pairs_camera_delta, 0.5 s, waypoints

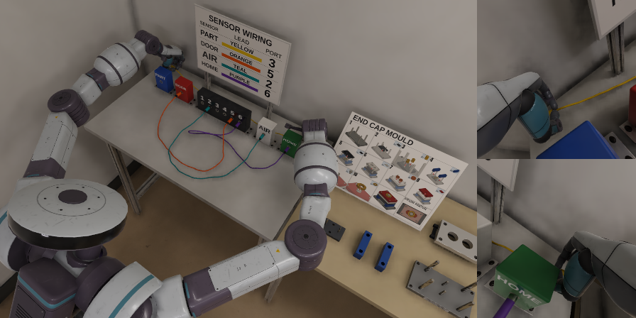R 301 -69 1491, -3 57 82, 48 -72 51, 0, tips 24 46 133, 27 68 136, 9 55 81. L -315 -442 1739, -4 56 83, -63 63 -45, 0, tips 24 -46 132, 27 -69 135, 9 -55 81. Base. Camera 1183, 5 -59 -80

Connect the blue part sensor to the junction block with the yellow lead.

R: position x=+0 y=+0 z=+0 thumb thumb_x=+1 thumb_y=+4 thumb_z=-2 index index_x=+1 index_y=-4 index_z=-2 middle middle_x=+0 middle_y=+0 middle_z=-1 | L: position x=+1 y=+0 z=-2 thumb thumb_x=+1 thumb_y=-3 thumb_z=-1 index index_x=+0 index_y=+2 index_z=-1 middle middle_x=+0 middle_y=-1 middle_z=-1
